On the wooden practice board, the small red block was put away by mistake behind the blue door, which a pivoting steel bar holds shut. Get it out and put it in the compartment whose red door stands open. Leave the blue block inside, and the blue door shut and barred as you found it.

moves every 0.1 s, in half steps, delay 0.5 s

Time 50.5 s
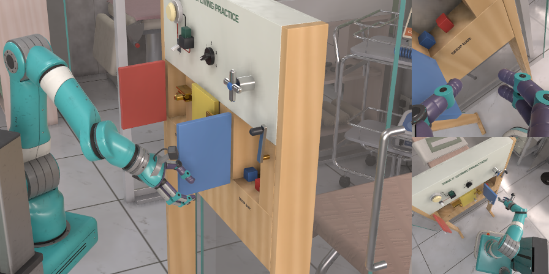C525 R490679574576560524497540408036t500474622i510525623m490525623e404614601

R559512532479476488500
R564510534479476486500
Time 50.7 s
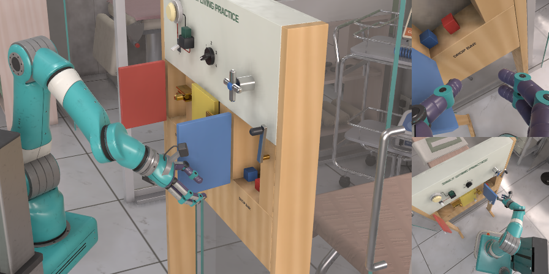C525 R496680577576559526509530405037t500474622i510525623m490525623e409615598

R558508529483482488500
R545508523489488490500
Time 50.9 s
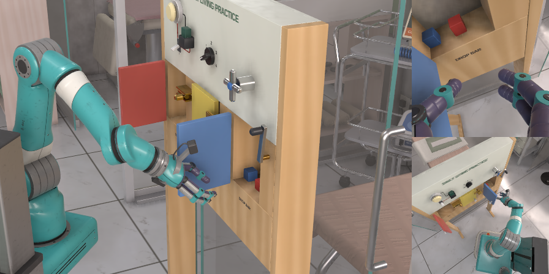C525 R500681579576558528517524404037t500474622i510525623m490525623e411615598

R525504513
R509500503499498497500
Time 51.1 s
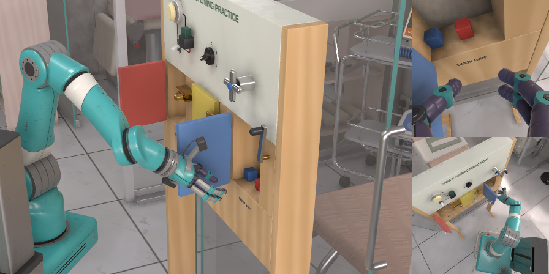C525 R506682583576557531529513405037t500474622i510525623m490525623e417617596

hold
R500500500
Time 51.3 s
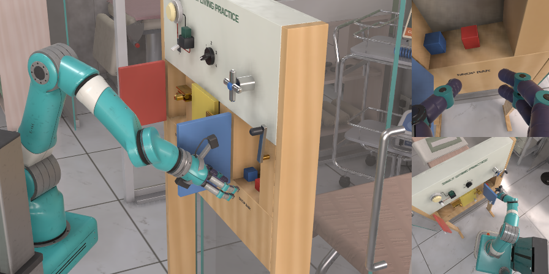C525 R512683585576556533535506407037t500474622i510525623m490525623e419618595

R501500503499500502500
R508502507495500513500
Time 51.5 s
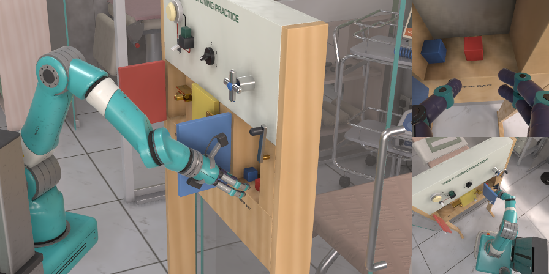C525 R517684588576555534540501408037t500474622i510525623m490525623e423619595

R519504513491498524500
R526504518487500529500
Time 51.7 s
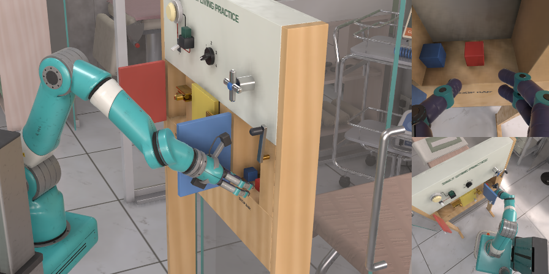C525 R518684589576555534541500409037t500474622i510525623m490525623e424620595

R527504518485500531500
R530504517487502525500
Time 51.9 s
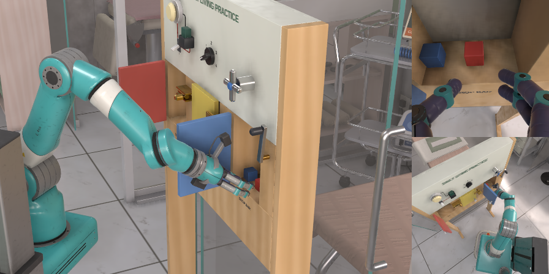C525 R518684588576555534541500409037t500474622i510525623m490525623e424620595

R533506516491502518500
R533506516
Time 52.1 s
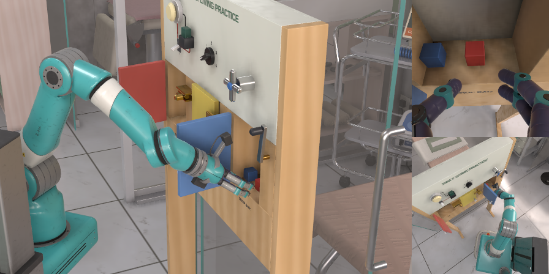C525 R518684589574558534541500409037t500474622i510525623m490525623e424620595

R529506515499500504500
R516504508
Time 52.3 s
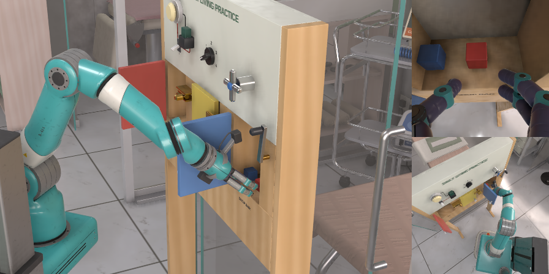C525 R521685591567567531542501409037t500474622i510525623m490525623e427621596

hold
hold
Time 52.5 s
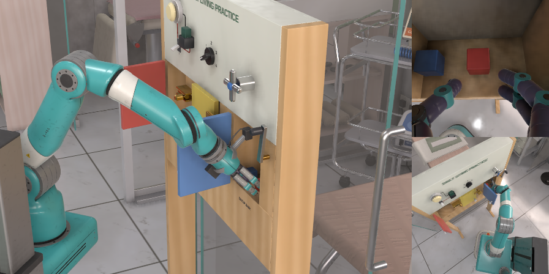C525 R525686593559576527541500409037t500474622i510525623m490525623e432623597

Rt500505500i500495500m500496500
Ri500494500m500495500
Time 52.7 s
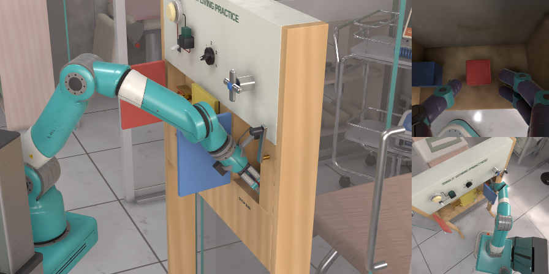C525 R527686594557578526541500409037t500474622i510525623m490525623e434624597

Rt500505500m500495500
Rt500505500i500494500m500495500
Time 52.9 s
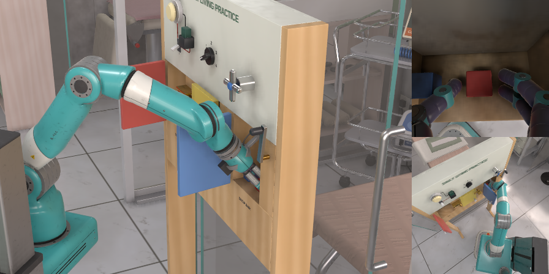C525 R530687595557578526541500409037t500474622i510525623m490525623e436625597

Rt500502500i500499500m500499500
Rt500505499i500496499m500496499
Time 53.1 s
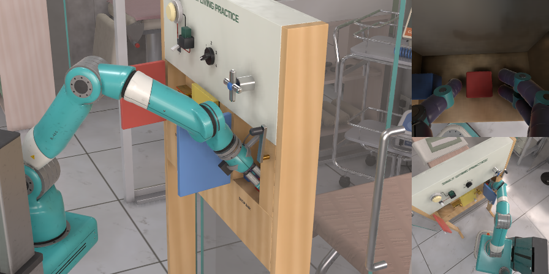C525 R529687595557578526541500409037t500474622i510525623m490525623e436625597

Rt500510497i500492498m500492498
Rt500515495i500488496m500489497
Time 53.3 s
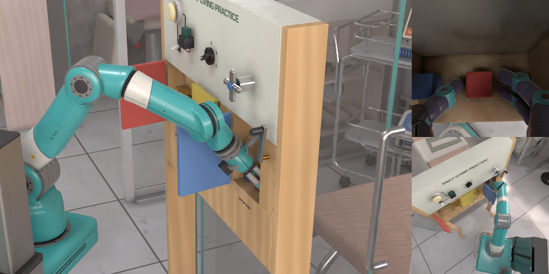C525 R530687595557578526541500409031t500477622i510522623m490523623e436625597

Rm500490497
R497494497
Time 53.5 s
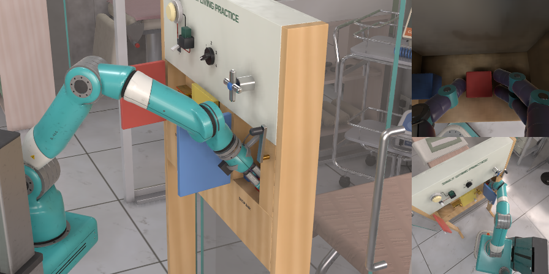C525 R529687595557578526541500409025t500480622i510518623m490519623e436625597

R494490494t500511496i500490497m500492498
Rt500510496i500491497
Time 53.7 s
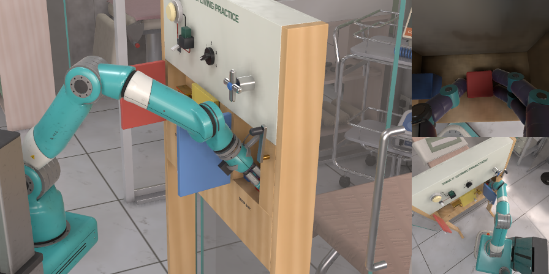C525 R529687595557578526541500409024t500480622i510518623m490519623e436625597

R499498497t500509497i500492498m500493498
Rt500508497
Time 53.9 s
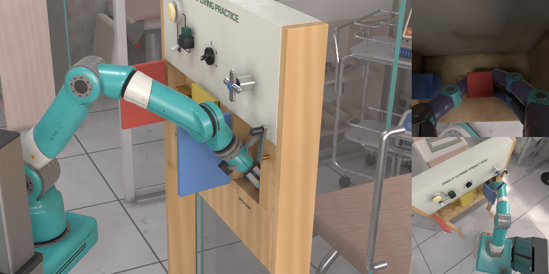C525 R529687595557578526541500409021t500482622i510517623m490517623e436625597

Ri500493498m500494498
R496500499
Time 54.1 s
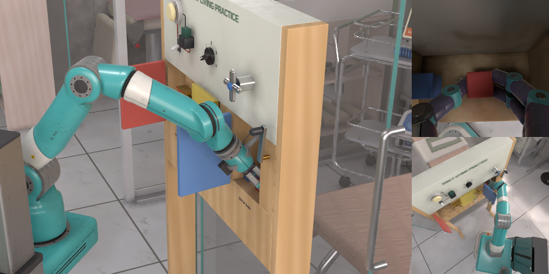C525 R529686595557578526541500409020t500482622i510517623m490517623e435625597

R478498490t500508498
R457496478
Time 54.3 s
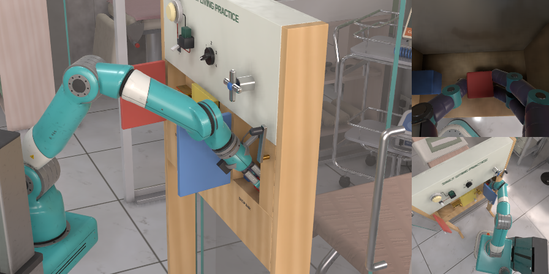C525 R529685594557578526541500409020t500482622i510517623m490517623e435625597

R438494467
R426494463
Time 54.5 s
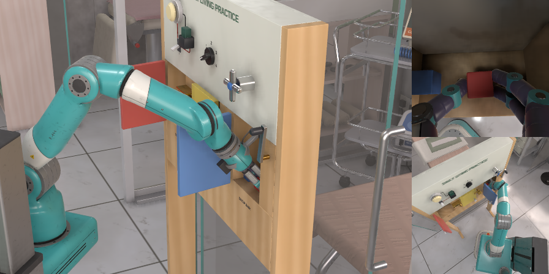C525 R529685594557578526541500409020t500482622i510517623m490517623e435625597

R419492458499500502500t500507498i500494498m500495499
R411488453m500496499
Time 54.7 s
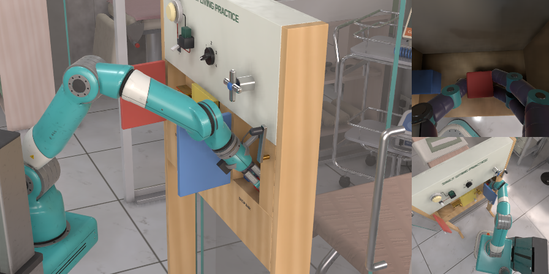C525 R529685594557578526541500409021t500482622i510517623m490517623e435625597

R408484450t500506498
R405484451499502504500i500495499
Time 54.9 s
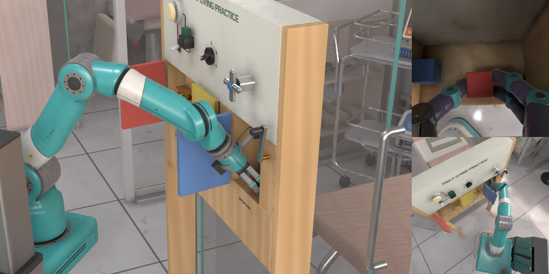C525 R524685592557578526541500409021t500482622i510517623m490517623e432623597

R404484455496504505500
R401484467
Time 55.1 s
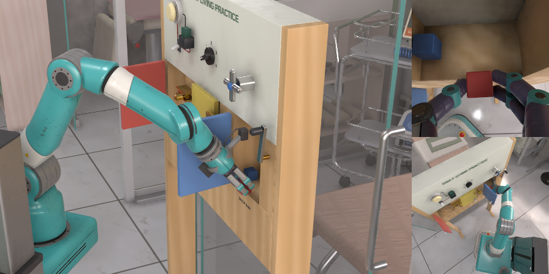C525 R515684587558578526541500409021t500482622i510517623m490517623e423619597

R403484499496502505500m500496499
R409488533496504505500
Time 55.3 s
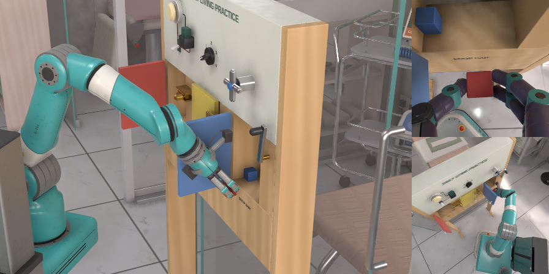C525 R508683583557578526541500409021t500482622i510517623m490517623e419618597

R426492571496504505500t500505498
R445496595498502506500
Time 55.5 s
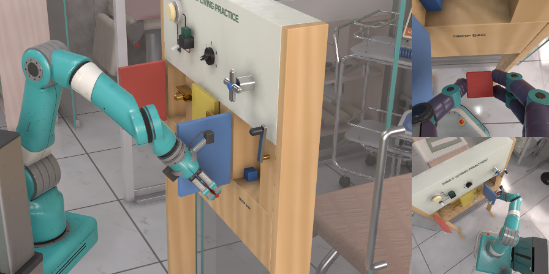C525 R495681577557578525540500408021t500482622i510517623m490517623e410615599

R458498606498500506500m500497499
R463500608498500506500t500506498m500496499
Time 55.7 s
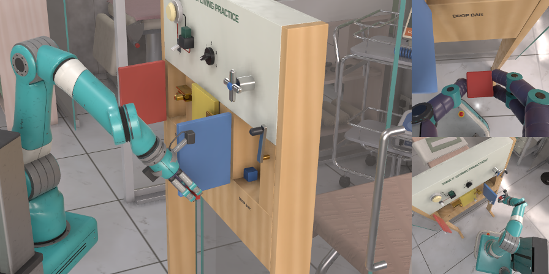C525 R487680574557579523539499408021t500482622i510517624m490517623e406614600

R470502608t500507498i500494498m500495499
R476502608501498503500t500508498
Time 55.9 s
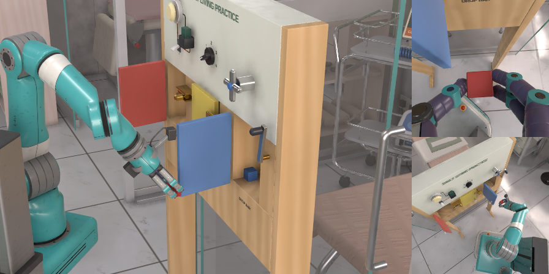C525 R478678577557580521538498407021t500482622i510517624m490517623e399613607

R482504608503494503500
R487504608505494504500m500495498
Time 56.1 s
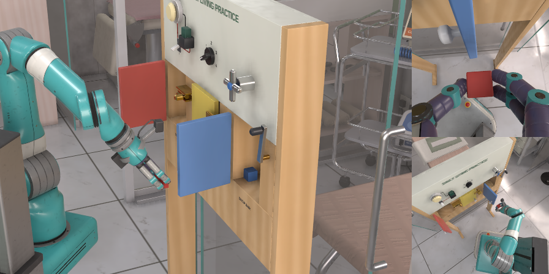C525 R471678589556581519536497407021t500481622i510517624m490517623e385615616

R489506607506492502500t500507498
R489506607506492500500t500506498
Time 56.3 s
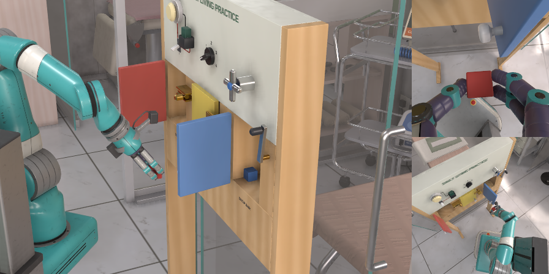C525 R467678601555582518536497407021t500481622i510517624m490517623e376617617

R487504606508492501500i500495498m500496499
R489504607508492503500t500505498
